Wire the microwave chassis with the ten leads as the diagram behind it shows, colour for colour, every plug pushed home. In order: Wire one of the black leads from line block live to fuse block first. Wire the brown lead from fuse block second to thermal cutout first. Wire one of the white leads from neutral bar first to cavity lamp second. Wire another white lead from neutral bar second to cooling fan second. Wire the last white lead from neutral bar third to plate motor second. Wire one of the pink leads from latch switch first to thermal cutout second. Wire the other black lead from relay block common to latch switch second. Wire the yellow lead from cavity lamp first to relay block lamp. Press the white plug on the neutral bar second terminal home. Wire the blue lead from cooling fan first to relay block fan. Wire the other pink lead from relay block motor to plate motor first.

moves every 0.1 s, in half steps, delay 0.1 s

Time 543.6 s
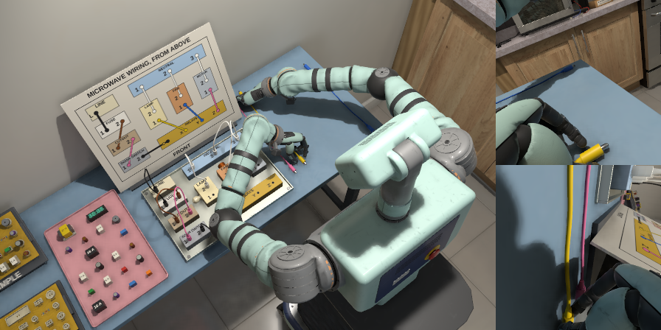C561 R472816490455564562419500441003t512527605i513548607m505537562e576763456 L517814428525591466420500441011t513478604i513444605m505463562e464789363

Rt501508498i501494498
Rt501507498m500500497
Rm500500497
hold
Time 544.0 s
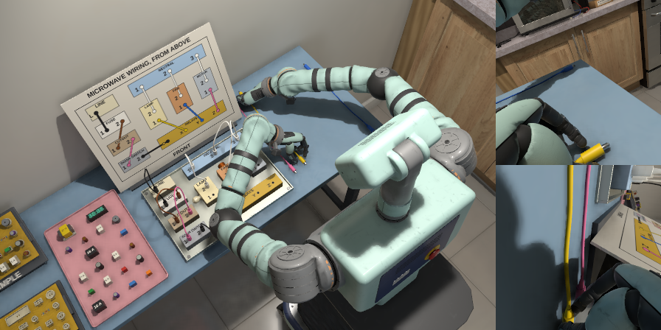C561 R472816490455564562419500441002t513528604i514548606m506537559e576763456 L517814428525591466420500441011t513478604i513444605m505463562e464789363

R500492496
R501472493m500500498
R506448490e507456512
R512428484e514432517 L500496496
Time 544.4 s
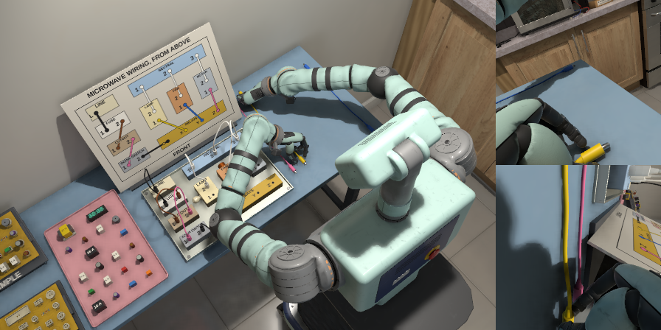C561 R472813490455564562419500441002t513528604i514548606m506537557e576761457 L517814429525590466420500441011t513478604i513444605m505463562e464789363

R514416476i501492497m500500499e518424515
R517408470t501508498i501491497m500501498e526426513 L502498496
R522404467t502510497i502490496e531434510
R527406462t502512496i502489496e536442507
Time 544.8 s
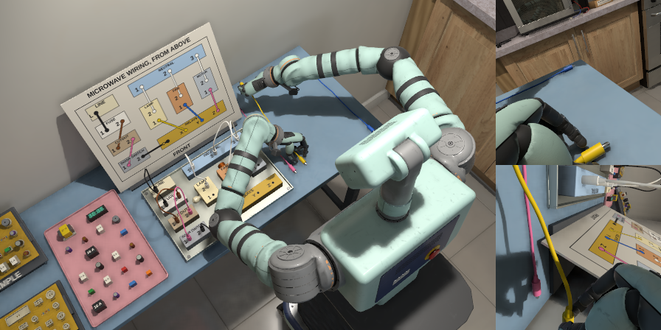C561 R474796486455564562419500441002t513528604i513548605m506537555e580744460 L517814428525591466420500441011t513478604i513444605m505463562e464789363

R528406456t502513496i502487495m500500499e537446504 L501496497
R531410453t502514495i502486495e538450502
R534414451e538450499
R536420450e535454496
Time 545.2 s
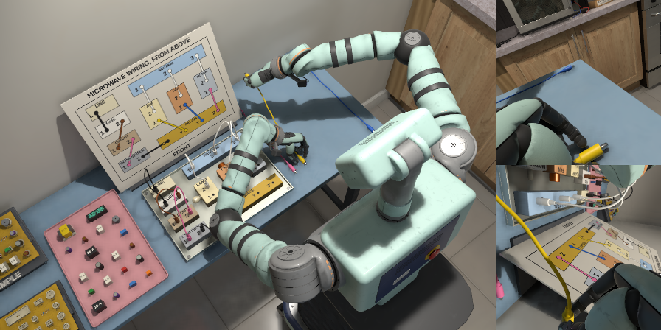C561 R480776478455564562419500441002t513528604i513547605m506538553e590732461 L517814428525590466420500441011t513478604i513444605m505463562e464789363

R534430451e534458495
R530446455
R523466464
R513480479
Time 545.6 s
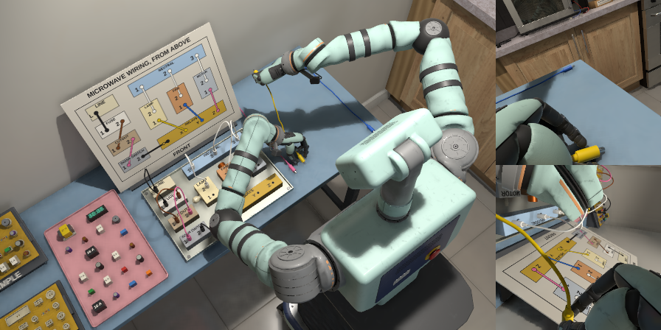C561 R488762468455564562419500441001t513529604i514548606m506538553e598722460 L517814428525590466420500441011t513478604i513444605m505463562e464789363

Rt501511496i502488495
Rt500507498i501492497m500500499
Rt500506499i500494498m499500500
Rm500500501
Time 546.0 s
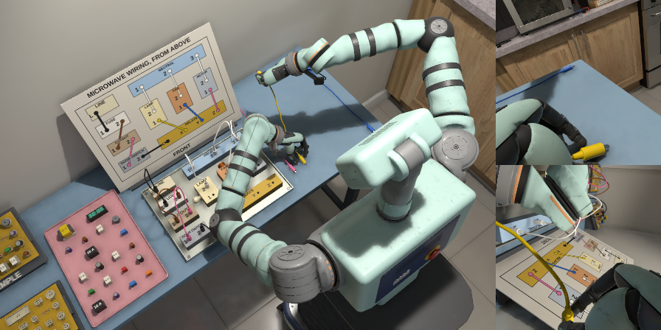C561 R489760466455564562419500441002t513528604i514548606m506538553e599721460 L517814428525591466420500441011t513478604i513444605m505463562e464789363

Rt501507498i501494498
hold
Lt500497500i500504500
Lt500495500i500505500
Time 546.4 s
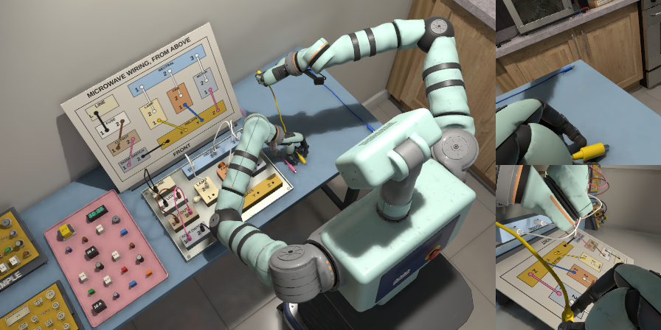C561 R489760466455564562419500441002t513528604i513548606m506538554e599721460 L517814428525591466420500441011t513478604i513444605m505463562e464789363

Li500505500
Lt499496500i500506500
Lt500496500i501506500
Lt500496500i501506500
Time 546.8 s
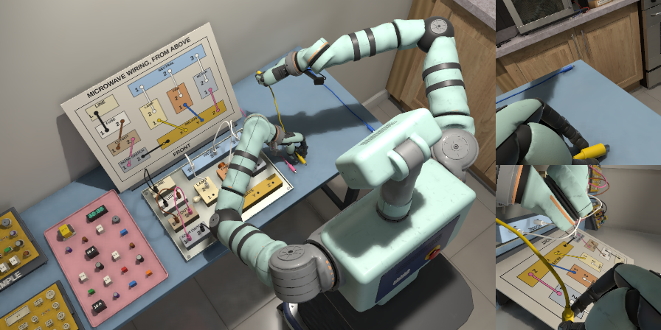C561 R489760466455564562419500441002t513528604i513548606m506538554e599721460 L517814428525591466420500441004t513473604i513449606m505463562e464789363

Lt500497499i500504498
Lt501493498i501507497m500500498
Lt501489496i502511495m500500497
hold
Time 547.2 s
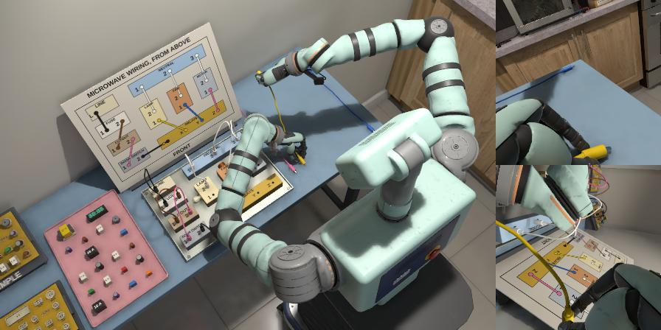C561 R489760466455564562419500441002t513528604i513548606m506538554e599721460 L517814428525591466420500441002t513473605i513452606m505463562e464789363

Lt501489496i502511496m500500497
hold
Lm500500497
hold
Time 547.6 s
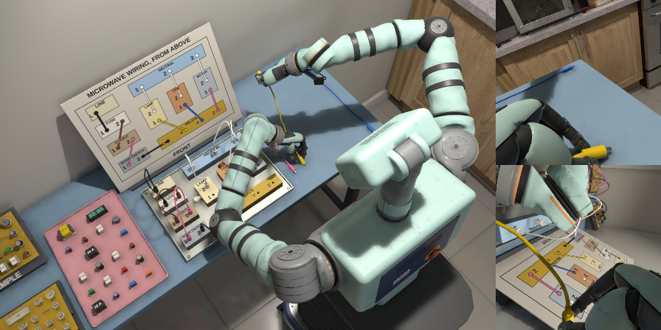C561 R489760466455564562419500441002t513528604i513548606m506538554e599721460 L517814428525591466420500441001t513472604i514452605m505463558e464789363

hold
R503496489498502501500 L496478500502498503500m500500498
R506496483492506502500t500506499 L493460504505498504500t502488497i502512496m500500498
R504496482486510503500 L493458504507498508500
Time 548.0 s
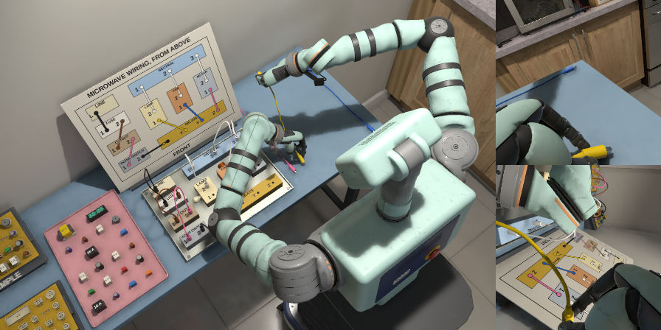C561 R490760464455565561419499442002t513528604i513548606m506538554e599721460 L516811429524591467420500440001t513472604i514452605m505463556e463788363

R497496483480514505500t500505499m500499501 L493462499509496511500m500500498
R493496483475518505500 L490464499511494512500
R493496483472518504500t500506498i501494498 L490466499511492512500e490490499
R491494484472520504500 L490466499512492514500
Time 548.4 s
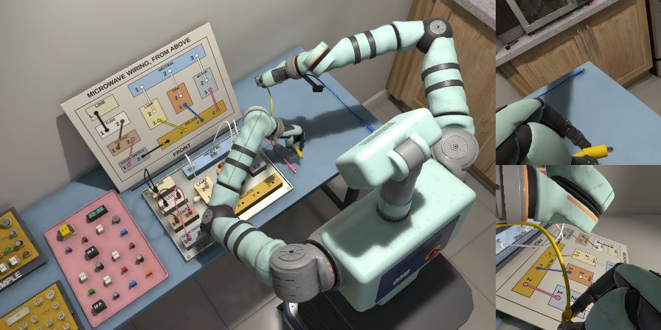C561 R489760461460574555413487453002t513528605i513548606m506537555e599722460 L514804430518595475422498437001t513471604i515452606m505463553e459783364

R491494484472520504500 L493468499513494515500
R492496486471520505500 L493468499513494515500
R492498486472522507500 L492468498512492514500
R492496486472522507500 L492468498512492514500
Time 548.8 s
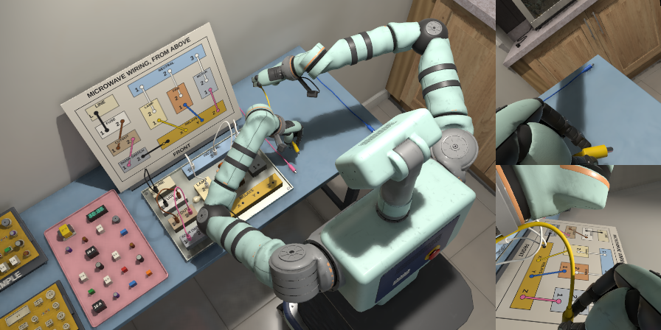C561 R487760458465583543407475472002t513528604i513548606m506537555e596723461 L512797430508599485427496432001t513471604i515452606m505463553e457780364

R492496486471520505500 L492468498513494515500
R492496486471520505500m500500501 L492468498513494515500t503489496i500513495m500499499
R491496484471522505500 L492468498512492514500
R492496486471522505500 L492468498512492514500
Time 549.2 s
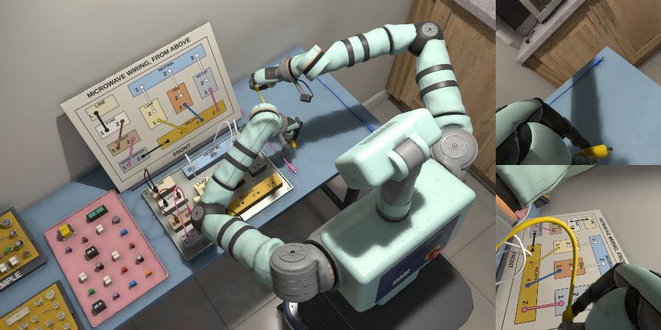C561 R485760455467590528406467494002t513528604i513548606m506537555e594725461 L509791431497600496431495428001t513471604i514452606m505462553e454775364

R493496488472520507500 L495470498513494515500
R494498485472520507500 L493470499513494515500
R494498485471520505500 L492468498513492515500e497486502
R492498486471520505500 L492468498513492515500e498486504
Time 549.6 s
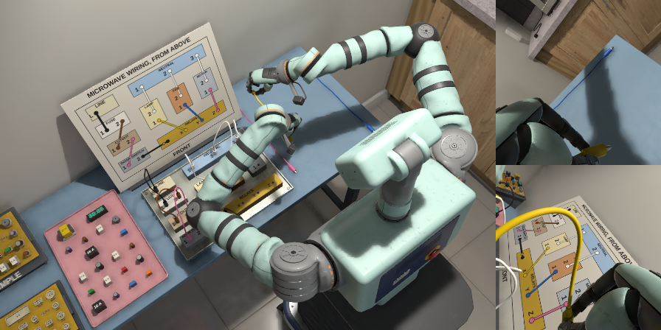C561 R484760452466593513408465517002t513528604i513548606m506537556e592726461 L507784431485599506436495423001t515471604i513452606m505462552e451770364

R492498486471522505500 L493470499513494515500
R495498487471522505500 L493470499513494515500
R495496487471520505500 L492468498512492514500
R494498485471520505500 L492470498512492514500
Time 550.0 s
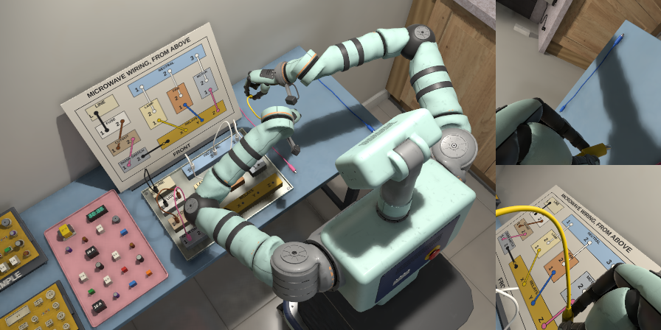C561 R482760449464593497414468540002t513528604i513548606m506537556e590728461 L505778431474595514441496419001t515471604i513452606m505462552e451766365

R494498485472522507500 L495470498513494515500
R492498486473522506500 L495470498513494515500
R492498486471520505500 L492470498513492515500t499489496
R495500487471520505500 L490468499513492515500
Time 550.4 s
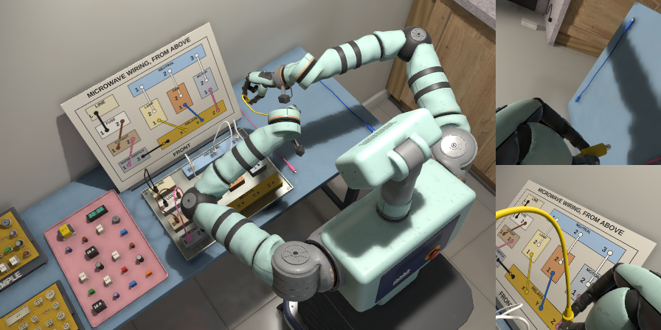C561 R480760446458589482424476560002t513528604i513548606m506537556e588729461 L503772432462590522446498416001t515471604i513452606m505462552e450760366

R495500487471520505500 L493470499513492515500
R494498485471520505500e490502499 L493470499513492515500
R494498485471522505500 L495470498513494515500
R494500485471522505500 L493470499513494515500
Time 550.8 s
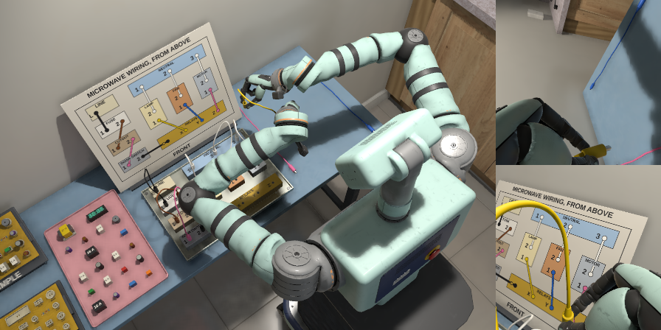C561 R478760443451581470435489575002t513528604i513548606m506537556e586730461 L500765432451582529451501413001t514471604i513452606m505462552e449754368

R495498487473518506500 L493472499512492514500
R498498492486512503500 L496482498
R502498495496504500500
L501496497501500502500
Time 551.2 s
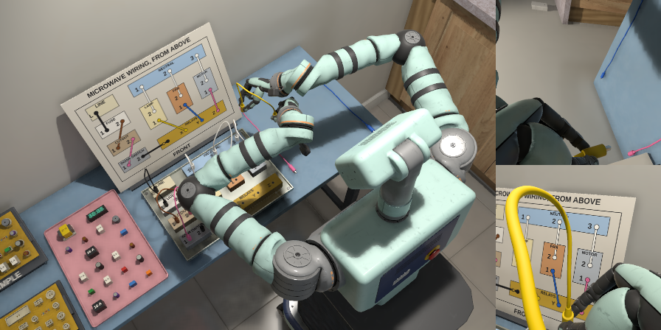C561 R477761441444575464445499583002t513528604i513548606m506537556e585732461 L498761433443576532454503411001t514471604i513452606m505462552e450750369

hold
hold
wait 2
R500498500
hold
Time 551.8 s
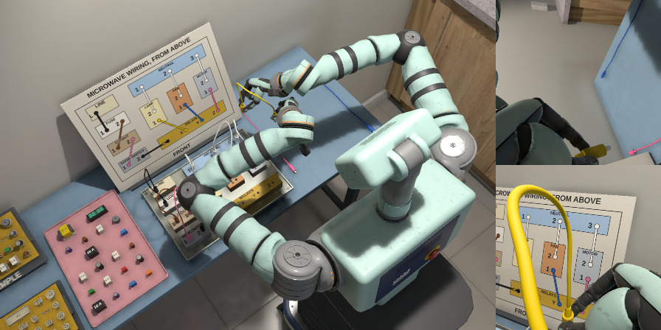C561 R477761441445575463444500583002t513528604i513548606m506537556e585732461 L498761433443576532454503411001t514471604i513452606m505462552e450750369

hold
hold
B498502500
B493510500
B486521499
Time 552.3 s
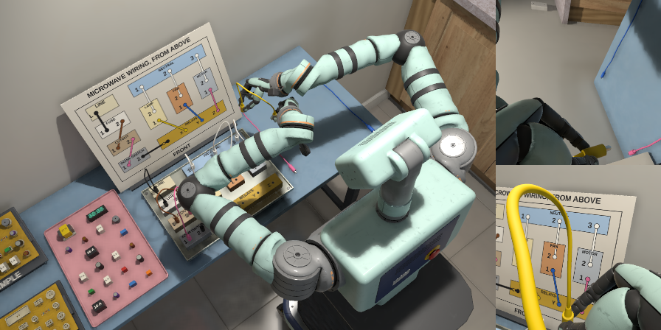C561 R476761441445575463444500583002t513528604i513548606m506537556e585732460 L498761433443576532454503411001t514471604i513452606m505462552e449750368

L497494486502500499500 B479531499
L495494482 B473540499
B468546499
B466549499
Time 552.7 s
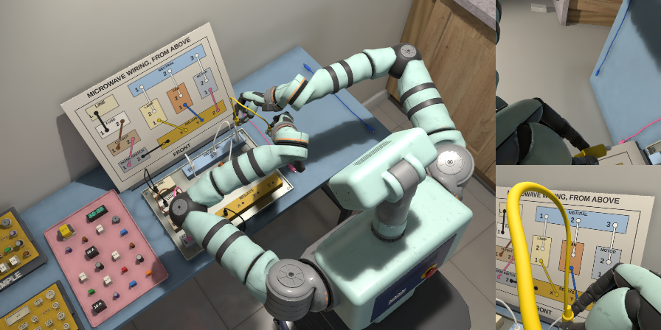C561 R471761426445575463444500583002t513528604i513548606m506537556e579732445 L493761418443576532454503411001t514471604i513452606m505462552e444750354

B466549499
B467547499
B471543499
B476536499
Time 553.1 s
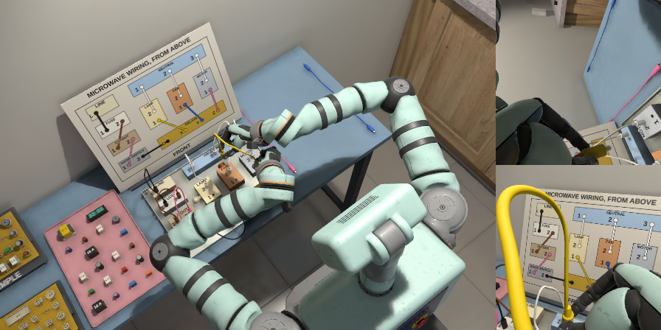C561 R463761401445575464445500583002t513528604i513548606m506537556e571732421 L485761393443576533454504411001t514471604i513452606m505462552e435750330

B482526500
B489516500
hold
hold
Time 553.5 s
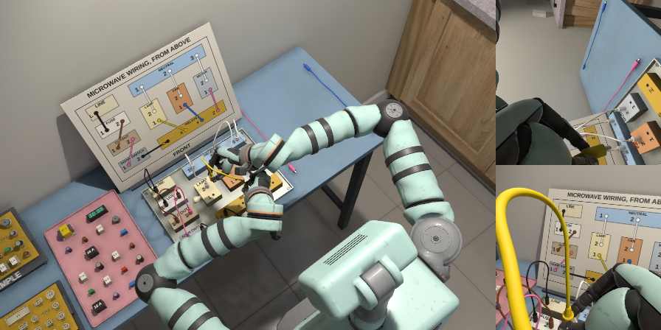C561 R457760387445575464445499583002t513528604i513548606m506537556e566732407 L479761378444576533454504412001t514471604i513452606m505462552e430751316

hold
hold
hold
hold
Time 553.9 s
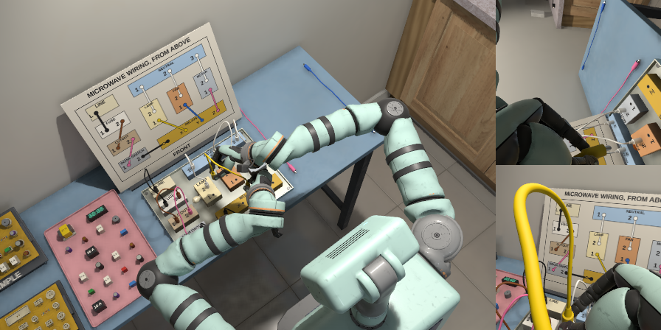C561 R458761389444575463445500583002t513528604i513548606m506537556e566732407 L480761380443576533454503412001t514471604i513452606m505462552e430750316

hold
Lt499489497
hold
hold
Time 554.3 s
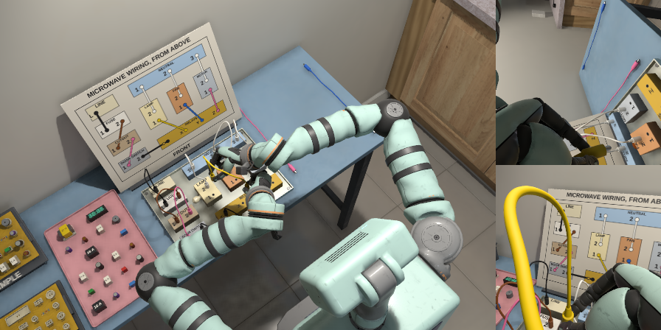C561 R458761388444575464445500583002t513528604i513548606m506537556e566732407 L480761379443576533454504412001t513471604i513452606m505462552e430750316

hold
hold
R501538497502500499500 L501536497
R502580499504500500500 L500576500497500499500
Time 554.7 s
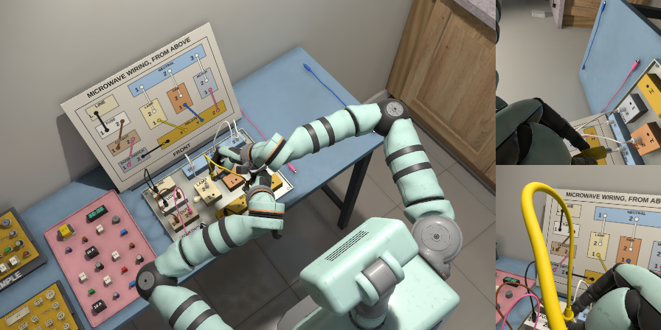C561 R458761388444575464445500583002t513528604i513548606m506537556e566732407 L480761380443576533454504412002t512472604i513452606m505462552e430750316

R499592503 L498588505
R495588507503500501500 L496584509497500499500
R493580511 L491578512t502488496
R488572516503500501500 L487572517499500498500
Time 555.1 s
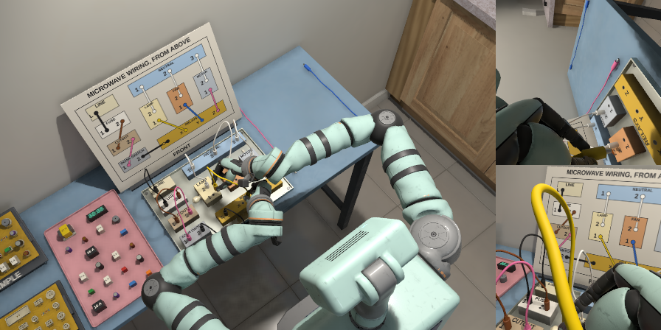C561 R457780389445576465445498583002t513528604i513548606m506537556e565745407 L479779381444577531454502411002t512472604i513452606m505462552e431764313

R482566522e484538493 L483564523
R481560527502500499500e483530491 L481558527
R484548525t501508498i501493498m500500499 L483548523
R488536519t501509497i501492497 L487534517
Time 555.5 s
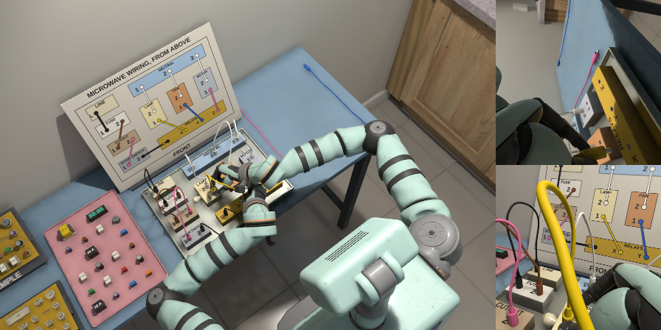C561 R453797395445576466444497583002t513528604i513548606m506537556e562756405 L475796387444577530454501411001t512471604i513452606m505462552e431773308

R494520510t501508498i501493498m500501498 L493518508500502500500
Rt500506498i501494498
Rt500505498
Rm500500501
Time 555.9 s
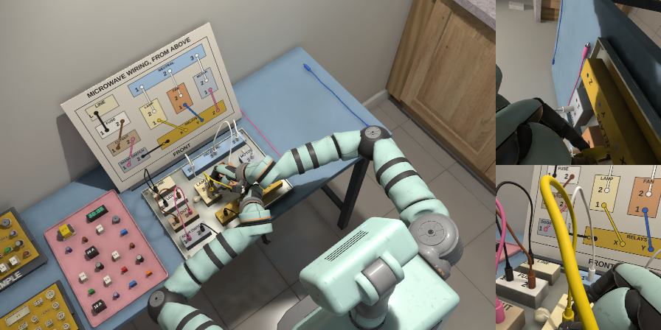C561 R451801397445576466444497583002t513529604i513549606m506538554e561758405 L473800389444577530453501412001t512471604i513452606m505462552e431774308

Ri501495498
L502500499
R501498497 L502502499501500497500
R502502496499500498500 L502504499
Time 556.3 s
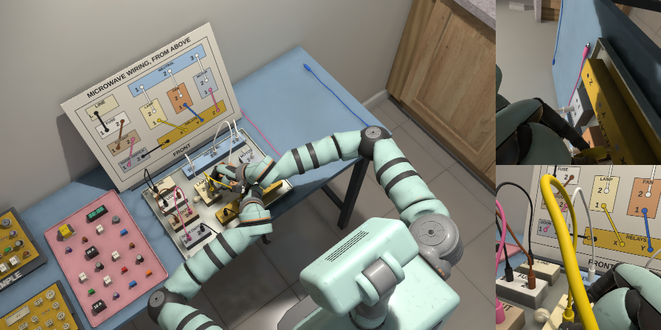C561 R451801397445576466444497583002t513528604i513548605m506538555e561758405 L473800389445577531453501412001t512471604i513452606m505462552e431774308

R502504496 L501506497t503489496
R501504497 L502504496
R502504499 L501504497
R502502499 L502504499
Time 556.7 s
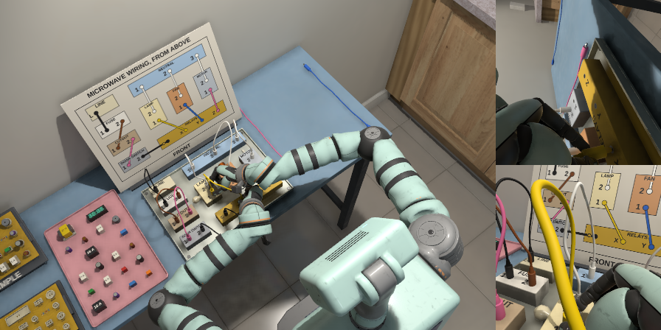C561 R451802397446577466444498583002t513528604i513549605m506538555e561758405 L473802389446578531453502412002t513472604i513452606m505462552e431776307

R502502499 L501504497
R501504497 L501506497499500498500
R501504497t501506499i501494499m500499501 L501506497
R502504499t501507498i501492498 L498506497
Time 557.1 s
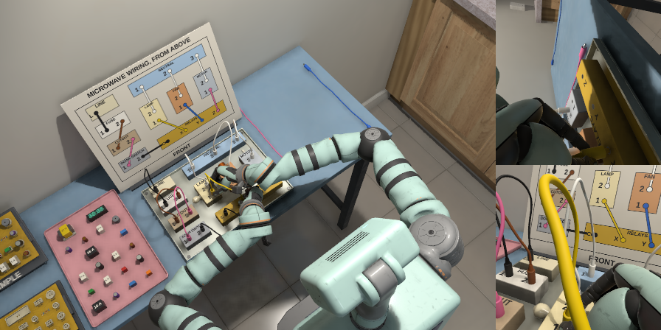C561 R452803397446577466444498583002t513528604i514549605m506538555e561759405 L474803389446578531453503412001t512471604i513452606m505462552e432776306

Rt500508498i501491497m500500499
Rt500509497i502490496 L499504498
Rt500510497i502489496m500500498
Rt500511496i502488496m500500498
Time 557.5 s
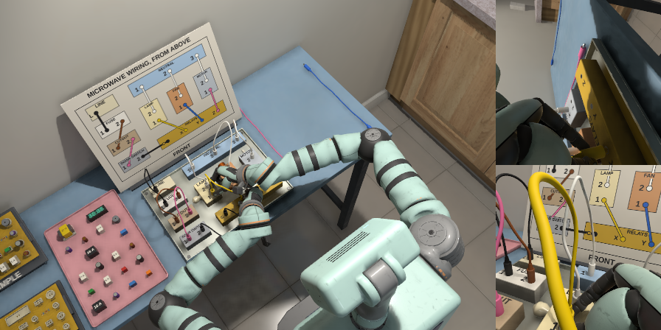C561 R452804397445576466444498583001t514529604i514548605m506537555e561759405 L473803389446578531453503412001t512471604i513452606m505462552e431776306

Lt504484495i503517493m500500501
L502506499t505477490i505524487
L502508499t505476490i505525487
L499510498
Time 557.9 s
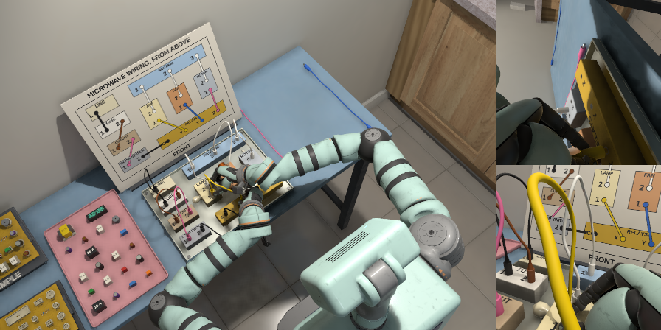C561 R452804397445577466444498583001t514529604i514548606m506537553e561759405 L474804389446578531453503412001t512471604i513453605m505462553e432776306

L498510497
L498512497
L498516497
L498516497
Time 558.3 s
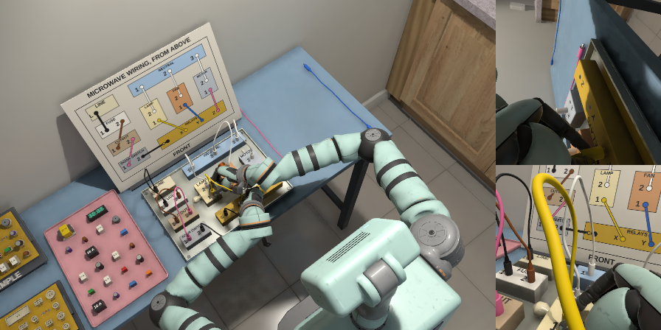C561 R452804397445577466444498583001t514529604i514548606m506537553e561759404 L474804389446578531453503412001t511471604i513453605m505462553e432777306

L498514497
hold
Lt508476490m500500499
hold
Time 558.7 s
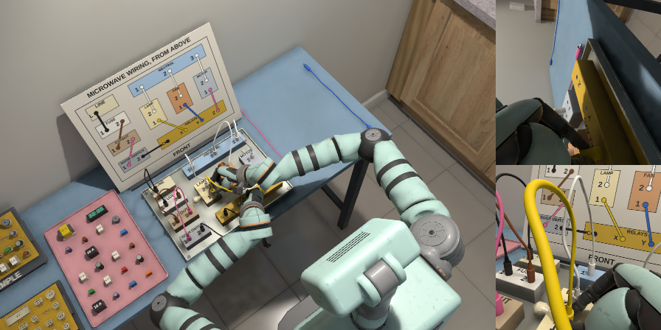C561 R452804397445577466444498583001t514529604i514548606m506537553e561759404 L474805389446578531453503412001t510471604i513453605m505462553e432778306

hold
R501502497t500512497i502486495 L499508498t509478491i505523489
Rt500512496i502485494 L499506498t508480492i504521490
R501504497t500513496 L499504498t508482493i504519491
L500502500t508483494i504518492
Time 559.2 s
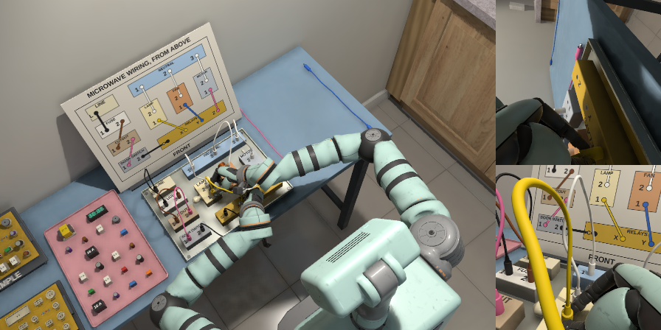C561 R452804397445576466444498583001t514529604i515548606m506537553e561760405 L474805389446578531453503412001t511471604i513453605m505462552e432778306

R501504497 L500502500t507484495i503517493
L500500500t507484495i503515494
R501504497 Lt507485495
hold
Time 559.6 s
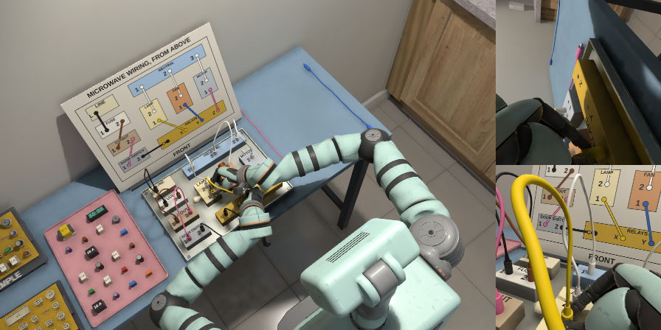C561 R452804397445576466444497583001t514529604i515548606m506537553e561760404 L473805389446578531453502412001t513472604i515453606m505462552e432777306

R501504497
hold
Lt506486495
R499504498
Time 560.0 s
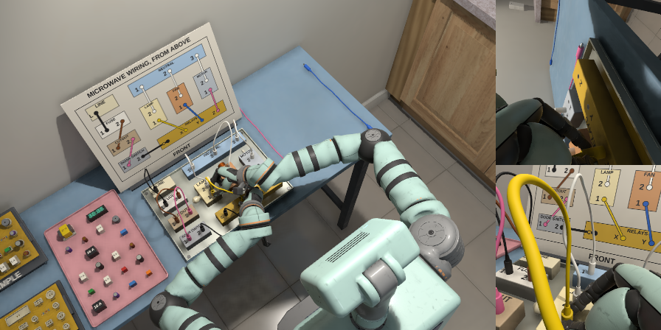C561 R452804397445576466444497583001t514529604i515548606m506537553e561760404 L473805389446578531453502412001t513472604i515453606m505462552e432777306

R497504499
R497500499
R500498500t500510497i501490496
R500498500t500504499i500496499
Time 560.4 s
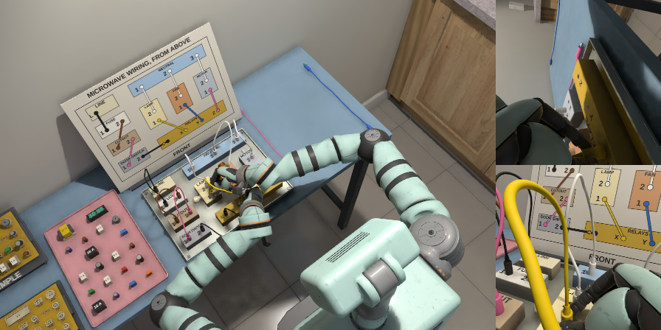C561 R452804397446577466444498583001t514529604i515548606m506537553e561760404 L473805389446578531453502412001t513472604i515453606m505462552e432777306

Rt500499500i500501500
Rt500499500i500501500
Rt500498500i500502500
hold
Ri500502500
